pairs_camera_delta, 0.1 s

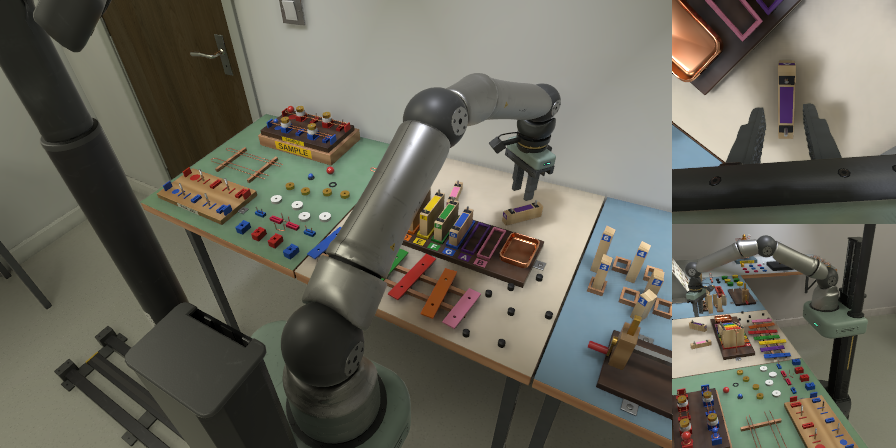R 443 -80 1109, 10 76 64, -33 -58 74, 34. Base. Camera 810, -12 -75 -65

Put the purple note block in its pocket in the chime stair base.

position x=+15 y=+13 z=+18 rotation rx=+1.4 ry=+3.8 rz=+1.6 | base forward=+0 left=+0 turn_left=+0.0
